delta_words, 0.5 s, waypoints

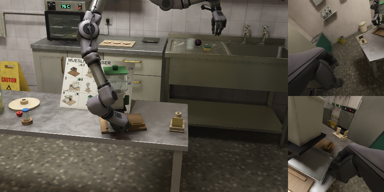R -105 709 1247, -6 95 31, 97 -2 24, 13, tips 15 32 124, 22 61 125, 5 60 125, -12 42 56, -28 40 51. L 467 336 1865, -1 100 -2, -20 2 98, 39, tips 15 -20 124, 23 -74 125, 5 -74 125, -11 -40 66, -27 -38 60. Base. Camera 756, 1 39 92, 100 -3 0

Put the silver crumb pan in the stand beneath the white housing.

R left 6 down 3 away 31 tipaway 0 close 13t505534483i498481492m500482491r500500500l500500500 L right 0 open 1t500500500i500500500m500500499r500500500l500500500 B500500500
